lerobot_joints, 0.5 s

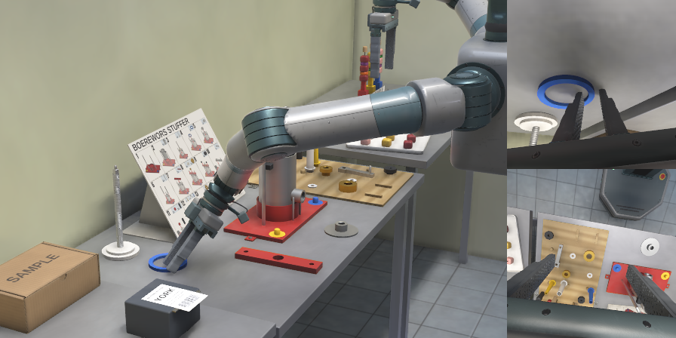R joints 125 61 -97 128 -62 98 -113, 423 -307 385, 0 0 -100, 0 100 0, 128. L joints 85 40 -121 91 -136 68 -62, 722 404 11, 43 43 -79, -71 71 0, 28. Torso joints 703. Camera -261 1982 884, 41 -85 -32, -90 -43 0
{"right_j1.pos": 124.8, "right_j2.pos": 61.4, "right_j3.pos": -96.9, "right_j4.pos": 127.6, "right_j5.pos": -62.4, "right_j6.pos": 98.5, "right_j7.pos": -112.7, "right_grip.pos": 100, "left_j1.pos": 85.3, "left_j2.pos": 40.3, "left_j3.pos": -120.7, "left_j4.pos": 90.8, "left_j5.pos": -135.8, "left_j6.pos": 68.4, "left_j7.pos": -62.3, "left_grip.pos": 22, "t1.pos": 703.4}

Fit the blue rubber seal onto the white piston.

{"right_j1.pos": 124.8, "right_j2.pos": 61.4, "right_j3.pos": -96.9, "right_j4.pos": 127.6, "right_j5.pos": -62.4, "right_j6.pos": 98.5, "right_j7.pos": -112.7, "right_grip.pos": 100, "left_j1.pos": 85.2, "left_j2.pos": 40.3, "left_j3.pos": -120.7, "left_j4.pos": 90.6, "left_j5.pos": -135.8, "left_j6.pos": 68.3, "left_j7.pos": -62.3, "left_grip.pos": 5, "t1.pos": 703.4}
